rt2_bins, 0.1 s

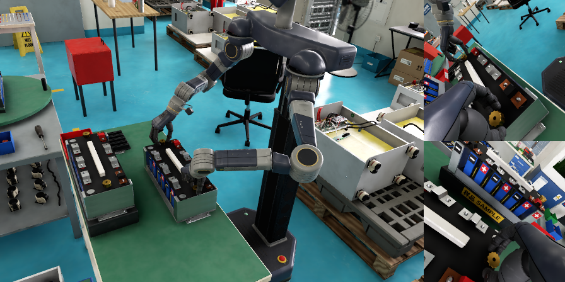R 454 -166 134, 0 2 -100, 100 5 0, 28, tips 15 25 124, 24 68 125, 6 69 125, -10 43 56, -22 42 51. L 448 169 133, 1 0 -100, 17 99 0, 28, tips 15 -26 124, 24 -70 125, 6 -68 126, -10 -43 56, -22 -41 51. Base. Camera 869 1010 962, -41 -73 -55, -89 46 6

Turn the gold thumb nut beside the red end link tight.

0 128 128 128 129 127 164 173 128 128 128 128 129 128 128 128 128 128 128 130 128 127 129 128 128 128 128 128 128 171 128 130 128 128 128 128 128 127 128 128 130 131 128 128 130 128 128 128
